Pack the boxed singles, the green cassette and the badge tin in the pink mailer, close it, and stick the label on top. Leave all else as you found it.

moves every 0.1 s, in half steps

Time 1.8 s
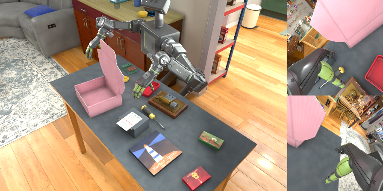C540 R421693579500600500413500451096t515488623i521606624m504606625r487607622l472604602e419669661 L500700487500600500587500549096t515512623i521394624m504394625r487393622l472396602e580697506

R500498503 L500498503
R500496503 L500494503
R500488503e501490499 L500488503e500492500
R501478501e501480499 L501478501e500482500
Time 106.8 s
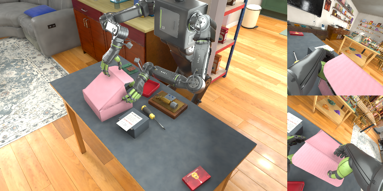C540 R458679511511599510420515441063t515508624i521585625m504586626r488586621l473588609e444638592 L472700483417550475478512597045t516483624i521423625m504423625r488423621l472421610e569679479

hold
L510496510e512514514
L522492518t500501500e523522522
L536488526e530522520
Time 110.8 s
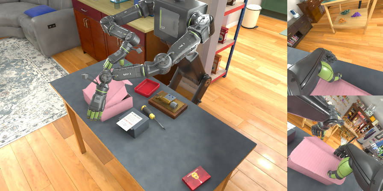C540 R458684513481597487421477443063t515508624i521585625m504586626r488586621l473588609e444645598 L430712459470593519518486597044t515483624i521423625m504423625r488423621l472421610e525653488

R487526491488500519500 Lt495503500
R483524486492500512500t501500500
R481522485497500503500
R483520486503500497500
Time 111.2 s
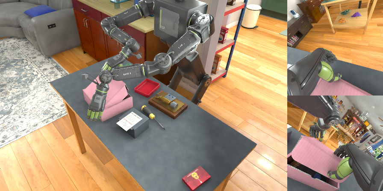C540 R453690510473594481423467445064t515507624i521585625m504586626r488586621l473588609e444648598 L430712459470593519518486597045t515483625i521423625m504423625r488423621l472421610e525653488

R485520489504500496500t501501501
R491522495
R500524500499500501500t501503501
R507524504496500504500t501502500i500499500r500498500l500498500
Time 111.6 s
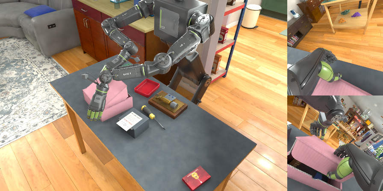C540 R452695509474595482423468444066t515505625i521585625m504586626r488586621l473588609e445649598 L430712459470593519518486597045t515483625i521423625m504423625r488423621l472421610e525652488

R510524507495500506500t501508500i500496500m500498499r500494500l500494500
R513522509t500509500 Lt496503500
R516516512e503506500
R519512512503500497500m500496500r500499500
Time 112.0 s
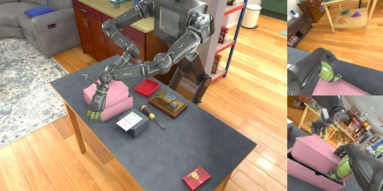C540 R454698511471593479424465445067t515506625i521587625m504589625r488584622l473582609e446652599 L430712459470593519518486597046t513485625i521423625m504423625r488423621l472421610e525653488

Rt500507500i500494500m500494500r500499500 Lt498501499
hold
hold
Lt499500500
R507504504504500496500t500504500i500496500m500496500r500499500 L503490500t500503500i500498500m500498500r500498500l500497500
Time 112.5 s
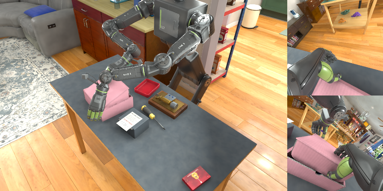C540 R455698511471594480424465445068t515506625i521587625m504589625r488584622l473582609e446652599 L430712460470594519518486597046t513485624i521423625m504423625r488423621l472421610e526653488

R510506507507500490500t500501500i500499500m500499500r500499500 L498474496497502500500
R516510509511500485500t500499500i500501500m500501500r500501500l500501500 L498448493t501502500
R520514511513500480500 L507420493499504499500t502500500
R522516512516500477500 L528414496500508497500t502499500
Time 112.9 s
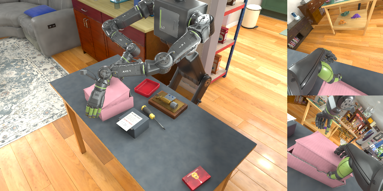C540 R457700512479597485421475444072t515505624i521591625m504593625r488586622l473583609e446652599 L430702458471594518520487597051t514487624i521421625m504421625r488421621l472418610e527650485

R520520513516500477500 L565432498501514493500e558492434
R519518512515500481500m500496500 L596452499500520489500
R516516509512500484500i500497500m500494500 L606460500499522486500
R512516505508500488500m500493500 L605462502499522486500
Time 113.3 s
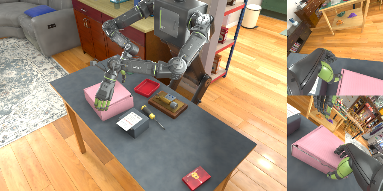C540 R460703515492600494419490442073t515504624i521590625m504595625r488586622l473583609e446653599 L448690458480596520531486594050t515486624i521421625m504421625r488421621l472418610e543649470

R507518504m500492500 L603462503499524486500
R504512504504500496500i500500501 L601464503501524487500
Ri500501500m500494501 L601464503501522487500e579480462
R503498503 L602464502499522486500
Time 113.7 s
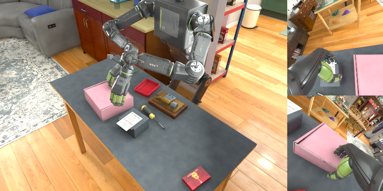C540 R461706515495600497419494442070t515504624i521589625m504590625r488586622l473583609e447654599 L470683458492597522544484588050t515486624i521421625m504421625r488421621l472418610e561647461

R503482503 L603462503499524486500
R496468502501500496500m501497501e492480500 L603462503499524486500
R483460501500502492500i500501500m500501500r500504500l500507500e487472505 L602462505501522484500
R467462500499506486500m500502500 L601462503502522486500
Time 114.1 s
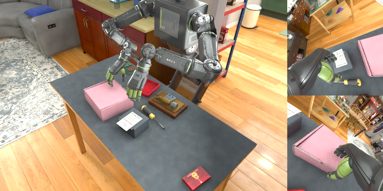C540 R460700515498600497418497442069t515504624i521589625m505587626r488587622l473585609e445650599 L493675458506598521556480580050t515486624i521421625m504421625r488421621l472418610e578642456

R455468499501510479500 L595464504501522487500
R449472499502510474500l500502499 L581470504500518489500
R446472499502510474500m500501500 L561476505500514492500
R446474499501510476500 L537484504500508494500
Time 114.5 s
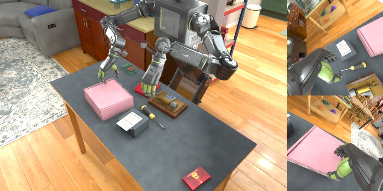C540 R450694514515599498415512448070t515504624i521589625m504589626r488590622l473589609e443646603 L511669458516597519565475572050t515486624i521421625m504421625r488421621l472418610e592637455

R449476499501510476500 L517492502
R456478500501508479500
R467482500499506486500
R480488501500504492500
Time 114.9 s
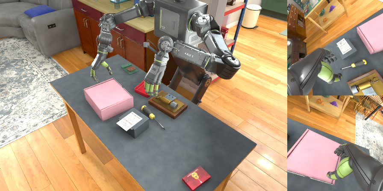C540 R441690513530595497415526454070t515504624i521589625m504589626r488590622l473588610e442644604 L513668457517597519565475571050t515486624i521421625m504421625r488421621l472418610e594637455

hold
hold
hold
hold
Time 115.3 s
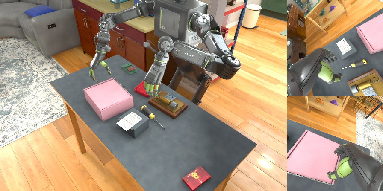C540 R440689513532595497415527454070t515504624i521589625m504589626r488590622l473588610e442644603 L513668458517597519565474571050t515486624i521421625m504421625r488421621l472418610e594637455

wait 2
L497498503
L496496502
L497496503
hold
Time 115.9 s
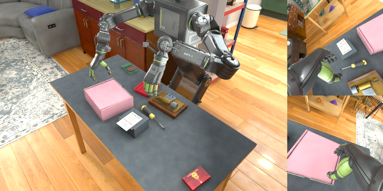C540 R441689513532595497415527454070t515504624i521589625m504589626r488590622l473588610e442644603 L512668457517597519565474571050t515486624i521421625m504421625r488421621l472418610e593637455

hold
hold
B500502495
B500508483
